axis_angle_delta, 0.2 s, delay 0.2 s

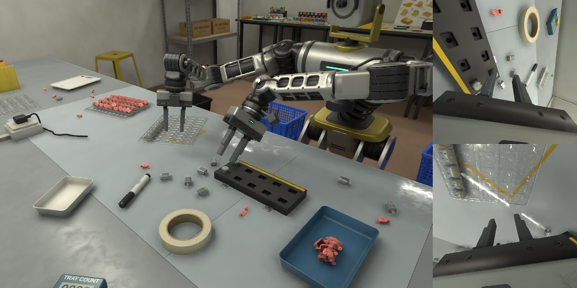R 503 -352 70, 22 9 -97, -74 66 -10, 39. L 528 -97 78, 69 -6 -72, 63 -45 64, 34. Base. Camera 1046 352 486, -64 -60 -48, -68 73 -2

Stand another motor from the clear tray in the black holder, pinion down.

right position: -4.8 -10.4 0.1; rotation: 0.17 0.29 -0.94 11.4
left position: 4.1 0.2 -0.1; rotation: -0.71 0.13 0.70 54.2
base: 0.0 0.0 0.0
